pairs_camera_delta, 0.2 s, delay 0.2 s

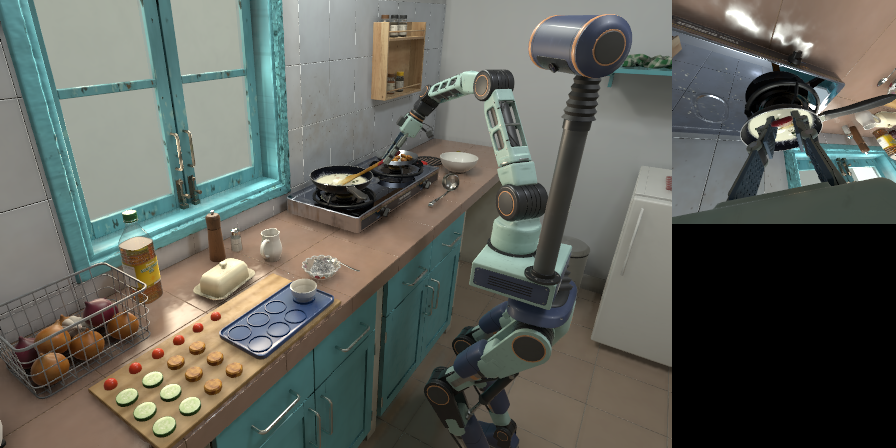R 207 -265 1751, -53 77 36, -1 43 -91, 27. Base. Camera 750, 0 -91 -42

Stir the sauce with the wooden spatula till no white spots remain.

position x=+66 y=-11 z=-12 rotation rx=-0.5 ry=+3.5 rz=-2.8 grip=-27 | base forward=+0 left=+0 turn_left=+0.0
